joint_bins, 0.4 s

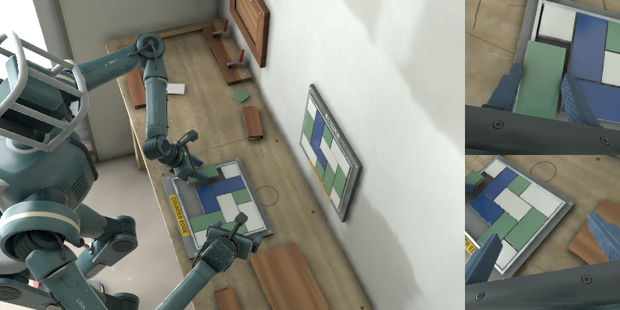R joints 54 53 -48 103 -88 60 -26, 525 -156 152, 34 67 -65, 89 -45 0, 104. L joints 91 33 -114 124 -139 84 114, 448 130 49, 60 14 -79, 22 -98 -1, 48. Torso joints 266. Base. Camera 381 -977 1562, 9 60 -79, 99 -12 2

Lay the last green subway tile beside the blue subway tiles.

128 128 128 128 128 128 128 241 124 123 129 115 127 122 124 91 128 128 128 128
